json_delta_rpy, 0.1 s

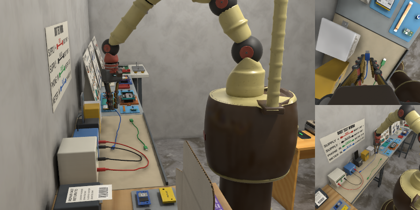R 628 -158 86, -1 2 -100, -81 -58 0, 15. Base. Camera 401 1433 538, 1 -96 -27, -100 -1 -1

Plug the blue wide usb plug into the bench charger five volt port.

{"arm": {"position": {"x": -2.3, "y": -8.3, "z": -1.0}, "rotation": {"roll": 0.0, "pitch": -0.2, "yaw": 6.9}, "grip": 0.00}}
